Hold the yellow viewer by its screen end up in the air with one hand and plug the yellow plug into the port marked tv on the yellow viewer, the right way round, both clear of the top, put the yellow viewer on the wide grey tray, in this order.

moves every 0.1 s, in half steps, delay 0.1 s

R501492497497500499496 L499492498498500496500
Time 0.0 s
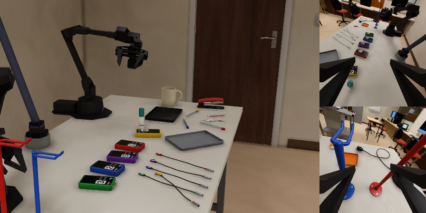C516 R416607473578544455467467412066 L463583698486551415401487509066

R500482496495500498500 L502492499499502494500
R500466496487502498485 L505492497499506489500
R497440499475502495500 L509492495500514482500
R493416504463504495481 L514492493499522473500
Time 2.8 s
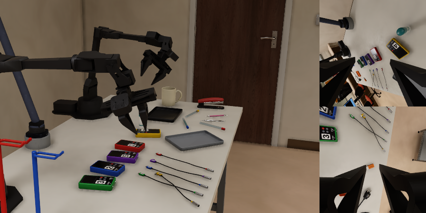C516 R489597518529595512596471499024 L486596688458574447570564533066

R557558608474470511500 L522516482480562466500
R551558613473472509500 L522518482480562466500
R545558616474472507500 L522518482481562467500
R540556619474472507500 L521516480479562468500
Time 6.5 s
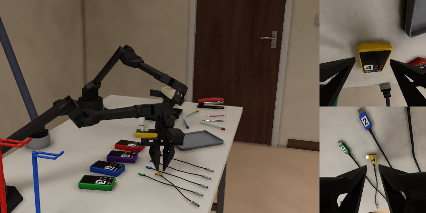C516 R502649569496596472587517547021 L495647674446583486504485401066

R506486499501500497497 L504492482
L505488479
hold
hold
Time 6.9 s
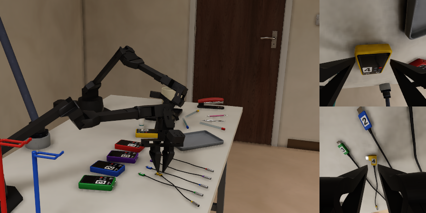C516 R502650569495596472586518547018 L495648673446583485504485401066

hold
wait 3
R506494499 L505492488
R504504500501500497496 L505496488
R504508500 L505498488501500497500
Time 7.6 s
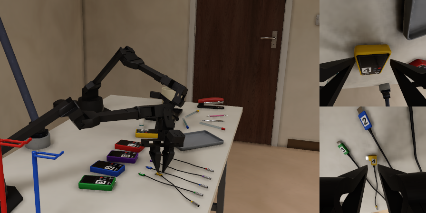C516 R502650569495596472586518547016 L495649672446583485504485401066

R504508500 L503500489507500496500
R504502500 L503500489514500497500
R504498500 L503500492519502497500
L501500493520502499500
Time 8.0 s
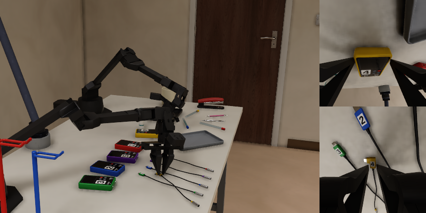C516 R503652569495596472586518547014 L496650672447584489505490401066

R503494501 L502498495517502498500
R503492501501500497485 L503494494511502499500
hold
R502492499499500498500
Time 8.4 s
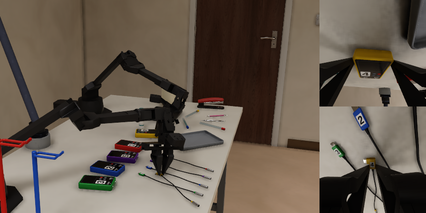C516 R503653569496596472586518547010 L495651671446584498504500400066

hold
hold
L504488495498500496500
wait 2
R500464504502500495500 L504488495498500496460
R499440512504500491500 L504488495498500496460
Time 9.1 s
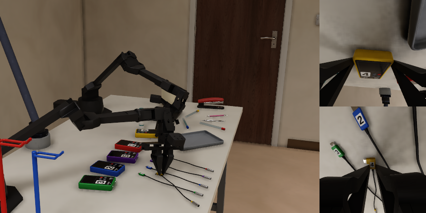C516 R503653569496596471586518547010 L496651671446584499504501400065

R497422520507500487500 L503488494498500496460
R500410530510500484500
R499412537510500481500
R495426539510498481500 L504484495
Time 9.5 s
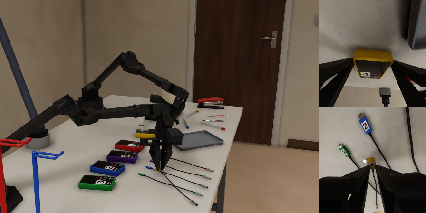C516 R502648570498596472587516547010 L496651671446584499504501400065

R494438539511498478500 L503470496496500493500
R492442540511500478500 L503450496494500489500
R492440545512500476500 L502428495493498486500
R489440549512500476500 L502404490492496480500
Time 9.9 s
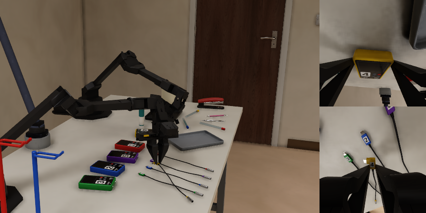C516 R499645576505597476588507547010 L495650672447585499504501400065

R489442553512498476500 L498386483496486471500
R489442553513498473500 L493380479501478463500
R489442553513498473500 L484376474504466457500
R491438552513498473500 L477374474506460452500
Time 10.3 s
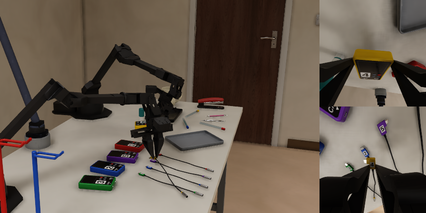C516 R497643583513597480588498547010 L495639670458590496514502401065

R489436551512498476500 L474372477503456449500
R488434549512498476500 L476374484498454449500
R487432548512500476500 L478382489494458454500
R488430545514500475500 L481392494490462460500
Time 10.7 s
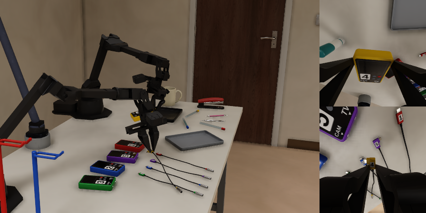C516 R494640591524596485587486547010 L490621667486599493542500409065

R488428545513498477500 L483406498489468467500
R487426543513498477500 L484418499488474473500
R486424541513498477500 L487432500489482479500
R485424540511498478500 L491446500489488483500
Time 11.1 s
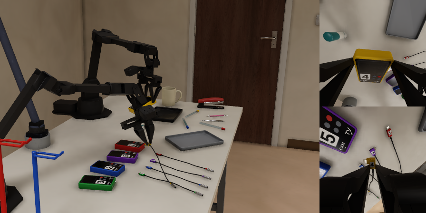C516 R491635597532594489586477546010 L487612667501599489556490418065

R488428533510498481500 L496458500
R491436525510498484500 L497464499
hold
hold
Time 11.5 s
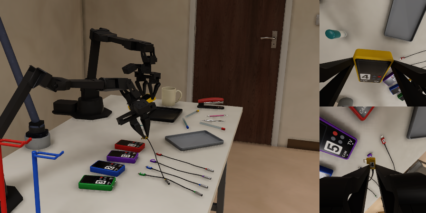C516 R489632602537593491584471546010 L487610667503599488558488420065

hold
hold
hold
hold
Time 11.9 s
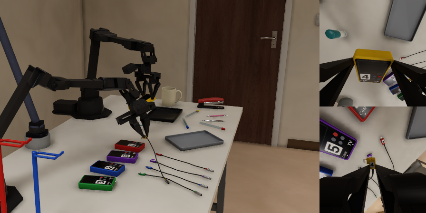C516 R489632602537592491584471546010 L487610667503599488558488419065

R507446496505496493500
R511434487503490492500
R516418476498480492500
R522402464495472491500
R525394457493466490500
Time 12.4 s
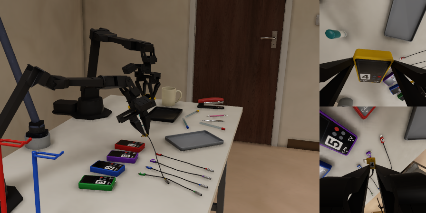C516 R490628600538592492580472553010 L487610667503599488558488419065

R527390457492464489500
R526392455490464489500
R527394457489464488500
R529398456489464488500
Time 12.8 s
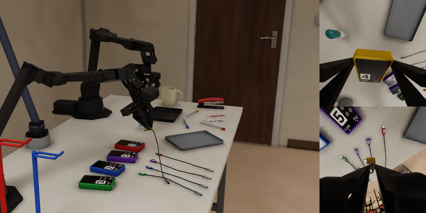C516 R493619593540591492566477572010 L487610667504599488558488419065

R530402455489464488500
R531404452487464489500
R530406450487464489500
R528406449485464490500
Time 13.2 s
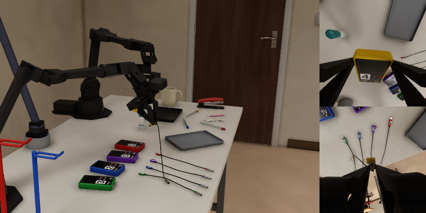C516 R498611584543590492545487588010 L487610667504599488558488419065

R522408448485464490500
R514418445486466494500
R506428438485470497500
R502434431484472499500
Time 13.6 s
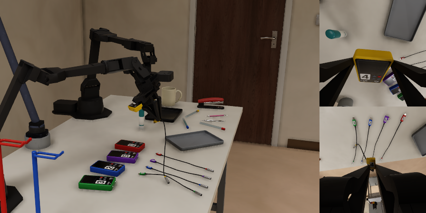C516 R501606577544590491527497596010 L487610667504599488558488419065

R498436427482472500500
R490442426482472500500
R488446425483472502500
R487444432485472501500
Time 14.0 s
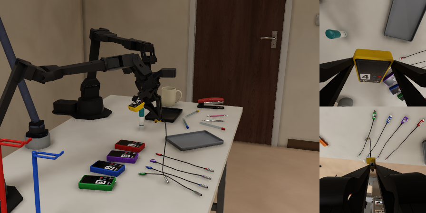C516 R501602566542590487509510599010 L487610667504599488558488419065

R486440439485474501500
R491428457488474495500
R494418476493476490500
R495418487495480487500
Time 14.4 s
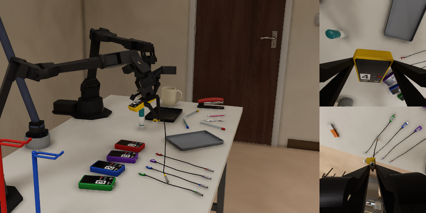C516 R500598558541590485492519598010 L487610667504599488558488419065

R498422492498486488500
R498432492501492488500
hold
hold
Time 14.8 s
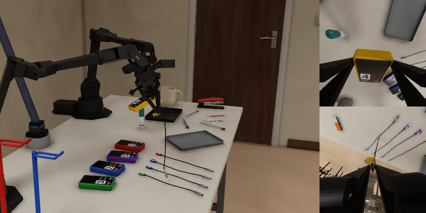C516 R500594557543589486484523596010 L487610667504599488558488419065

hold
hold
R490458503501494493500 L495466494493496490500
R484460508497486495500 L489464488492490489500
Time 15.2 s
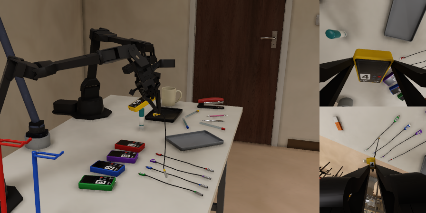C516 R500594557543589486484523596010 L487610667504599488559488420065

R476456519494474497500 L478458480489482483500
R467450531489462497500 L468454469486474478500
R460446539487454498500 L456448460481466472500
R455442544486448499500 L447442451475462470500
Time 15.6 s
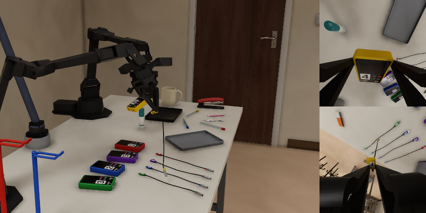C516 R498593560543589487469528591010 L484609664512598487567482428065

R453440543483444498500 L438436447466462470500
R452440541481444499500 L434432447460462471500
R451442539483444498500 L428428450455464474500
R450444538483444498500 L423426452449466477500
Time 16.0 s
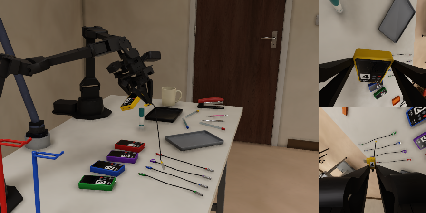C516 R491588568544589491438537569010 L473602654532592476579460454065

R452446537483442498500 L418422455446470483500
R449450536481442499500 L415420459442476488500
R445458538479440500500 L418422464444482493500
R441464538478436500500 L425428469448486496500
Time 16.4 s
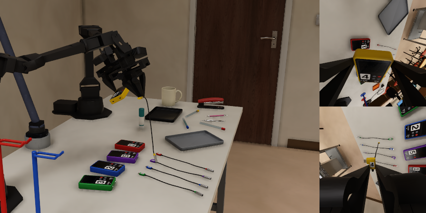C516 R484585574544590495418542539010 L459595646542580458583447481065

R439468539476434501500 L435438475454490499500
R438470537477434503500 L445446481462494500500
R440472536477434503500 L460454489469496501500
R439474534477434503500 L472458494475498500500
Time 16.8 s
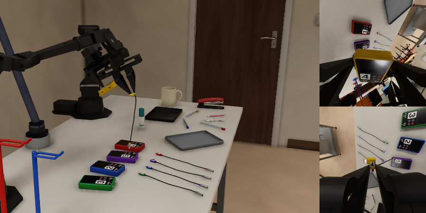C516 R477585581542591497409542503010 L450590643544572447584446496065

R440474532477432503500
R441474529479432502500 L492466502
R440474527479432502500
R439474525480434501500 L499470503
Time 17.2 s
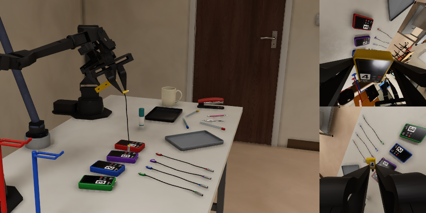C516 R468585586538592498415535461010 L448589642544570443584446499065

R436474525480432501500 L500472500
R436474525480432501500 L501472497
R438474524479432500500
R439476521480432501500 L501472497493500499500
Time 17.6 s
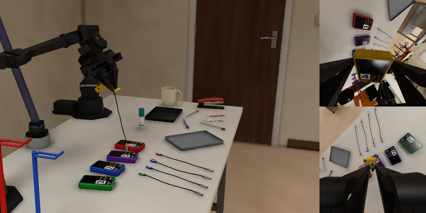C516 R458585592535594500441522423010 L447589642544569443584446499065

R438476519480432501500
R439476516480434501500
R440476516482438500500
R446478517485442501500
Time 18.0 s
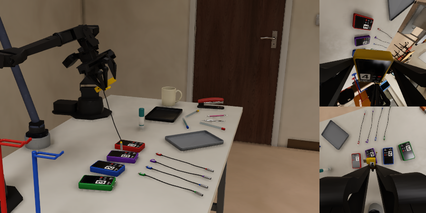C516 R449585596532595500475508404010 L447589642544570443584446499065

R462484531488452499500
R478488548493464499500
R490490562496478497500
R498496564497488499500
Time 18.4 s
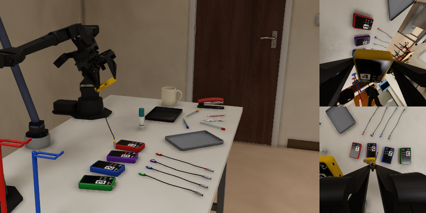C516 R445585601531595500497502400010 L447589642544570443584446499065

R501492554
R503490539
hold
R502486512
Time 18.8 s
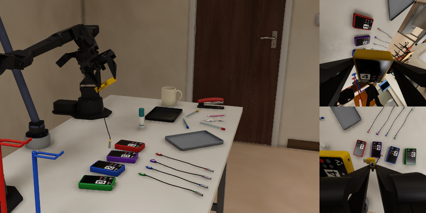C516 R445586609530595500500500400010 L447589642544570443584446499065

hold
hold
hold
hold
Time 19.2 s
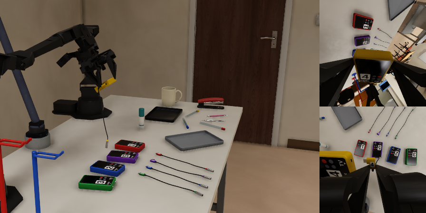C516 R445586610530595500500500400010 L447589642544570443584446499065

hold
hold
hold
hold
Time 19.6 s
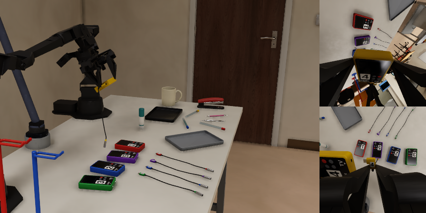C516 R445586610530595500500500400010 L447589642544570443584446499065

hold
hold
hold
hold
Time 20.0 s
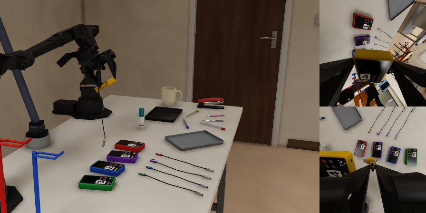C516 R445586610530595500500500400010 L447589642544569443584446499065

hold
hold
hold
hold
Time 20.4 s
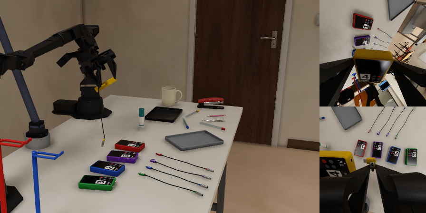C516 R445586610530595500500500400010 L447588642544569443584446499065

hold
hold
hold
hold
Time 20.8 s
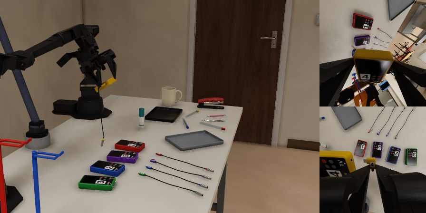C516 R445586610530595500500500400010 L447588642544569443584446499065

hold
hold
hold
hold
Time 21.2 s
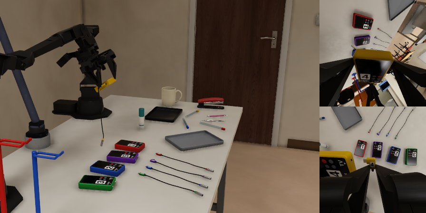C516 R445586610530595500500500400010 L447588642544569443584446499065

hold
hold
hold
hold
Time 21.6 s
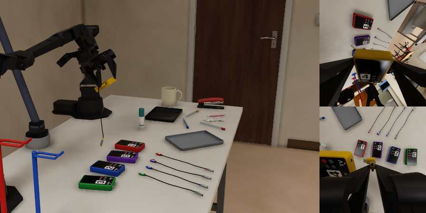C516 R445586610530595500500500400010 L447588642544569443584446499065

hold
hold
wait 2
R499488507
R499488512504502495500
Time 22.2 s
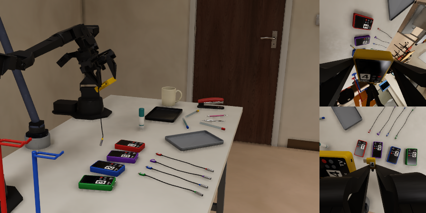C516 R445586610530595500500500400010 L447588642544569443584446499065

R500490518
R500490522504502495500
R503490523504502495500
R501488520
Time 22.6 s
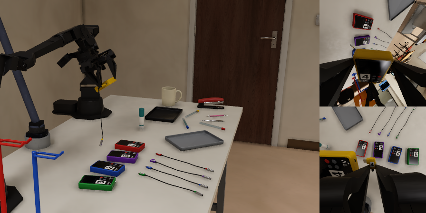C516 R445587612531595500499500400010 L447588642544569443584446499065

R500488513
hold
R500486504
hold
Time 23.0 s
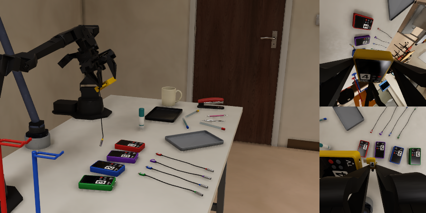C516 R445588614532595500499500400010 L447588642544569443584446499065

hold
hold
hold
hold
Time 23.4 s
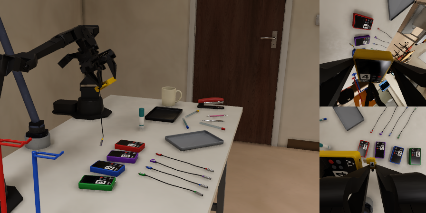C516 R445588614532595500499500400010 L447588642544569443584446499065

hold
hold
hold
hold
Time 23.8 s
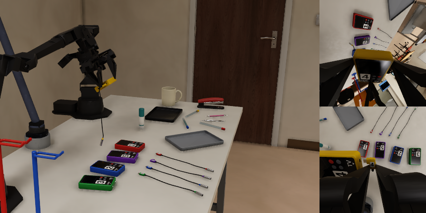C516 R445588614532595500499500400010 L447588642544569443584446499065

hold
hold
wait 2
R500484504
R501484506
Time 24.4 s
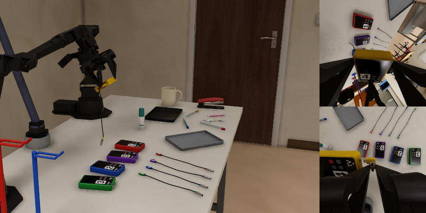C516 R445588614532595500499500400010 L447588642544569443584446499065

R501484506
hold
R500484504
hold
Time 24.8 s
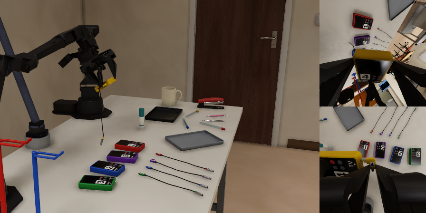C516 R446587615532595500498500400010 L447588642544569443584446499065

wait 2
R498484505
R499484507
R497484508
R497484508
